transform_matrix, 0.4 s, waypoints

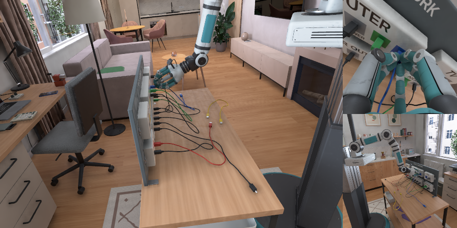R 726 181 1031, 76 50 -42, 41 -87 -28, 10, tips 0 -13 145, 11 -4 144, 7 10 145, -7 12 146, -13 -5 146. Base. Camera 146 1029 1410, 45 -75 -48, -88 -47 -9
matrix: 0.504 0.410 0.760 0.726 -0.045 -0.867 0.497 0.181 0.862 -0.285 -0.419 1.031; gripper: 0.010; thumb: 0.000 -0.013 0.145; index: 0.011 -0.004 0.144; middle: 0.007 0.010 0.145; ring: -0.007 0.012 0.146; little: -0.013 -0.005 0.146
base: 0.000 0.000 0.000

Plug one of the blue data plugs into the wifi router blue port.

matrix: 0.494 0.412 0.766 0.729 -0.050 -0.866 0.498 0.182 0.868 -0.284 -0.407 1.033; gripper: 0.000; index: 0.010 -0.003 0.144; middle: 0.007 0.009 0.144; ring: -0.006 0.008 0.144; little: -0.009 -0.003 0.144
